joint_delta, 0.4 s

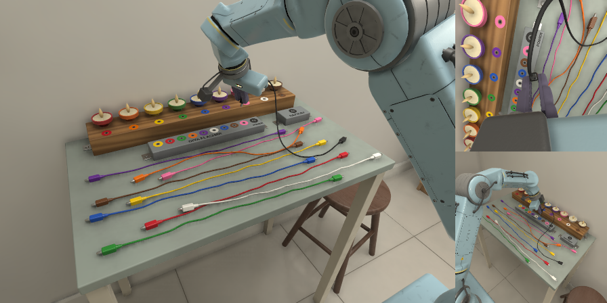R joints -29 37 -25 78 -28 68 61, 665 82 928, 23 -35 -91, -90 -44 -6, 11. Torso joints 374. Base. Camera 91 419 1244, 71 -38 -60, -45 -89 2

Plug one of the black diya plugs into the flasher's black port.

R483570433523424371571489 B500500500
